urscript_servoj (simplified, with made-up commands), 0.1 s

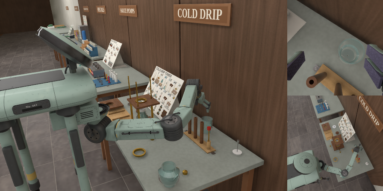R joints 42 93 -77 87 -92 68 12, 895 106 189, 45 37 -82, 58 -81 -5, 104. Torso joints 602. Base. Camera 63 -1038 854, 34 86 -38, 92 -39 -7
servoj([0.7249, 1.6266, -1.3494, 1.5208, -1.6011, 1.1835, 0.2071])
rq_move(34)
set_torso([0.602])
set_base([0.000, 0.000, 0.0000])

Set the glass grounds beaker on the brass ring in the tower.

servoj([0.7989, 1.5436, -1.3399, 1.5003, -1.5745, 1.1296, -0.0320])
set_base([0.000, 0.000, -0.0002])
